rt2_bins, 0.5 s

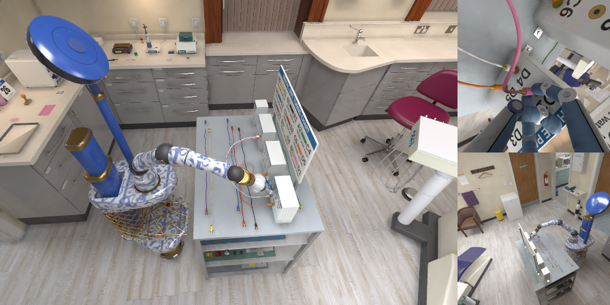R 757 -224 1013, 74 6 -67, 66 7 75, 19, tips 0 29 102, 11 -2 144, -10 -7 142. Base. Camera 489 -797 1968, 6 65 -75, 100 -7 2

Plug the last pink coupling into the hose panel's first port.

0 131 128 129 128 128 128 247 128 128 128 131 128 129 126 127 127 128 128 128
